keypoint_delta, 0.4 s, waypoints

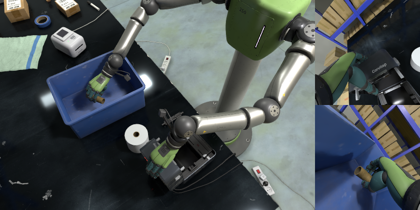R -349 1108 727, -38 91 -19, -48 -37 -79, 26, tips 15 26 124, 22 66 125, 4 67 125, -13 66 121, -27 64 109. L -15 964 337, 3 100 3, 79 -4 61, 96, tips 15 12 123, 21 -105 124, 4 -106 126, -13 -106 122, -28 -105 102. Camera 1225, -2 85 52, 100 3 0

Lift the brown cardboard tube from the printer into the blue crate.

R501500500497498496501502503t500499500i500501500m500501500r500501500l500501500 L501500500500500499500500499t500500500i500500500m500500500r500500500l500500500
